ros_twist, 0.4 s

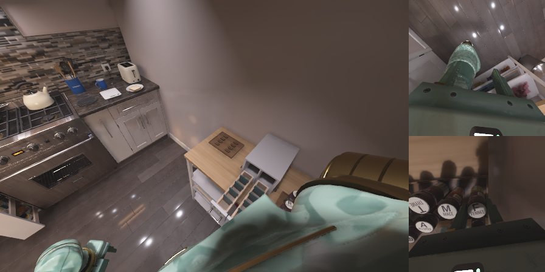R -161 -638 975, -1 3 -100, -92 -39 0, 41. L 271 235 1017, 0 0 -100, 82 -57 1, 71. Base. Head -31 45. Camera 82 -43 1660, 61 -37 -70, -52 -85 0

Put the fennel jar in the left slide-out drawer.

right_twist: {linear: {x: 0.002, y: 0.001, z: 0.201}, angular: {x: -0.01, y: 0.01, z: 0.00}}
right_gripper: {position: 0.031}
left_twist: {linear: {x: 0.000, y: 0.000, z: 0.000}, angular: {x: 0.00, y: 0.00, z: 0.00}}
left_gripper: {position: 0.071}
cmd_vel: {linear: {x: 0.000, y: 0.000}, angular: {z: 0.000}}
head: {pan: 0.00, tilt: 0.00}
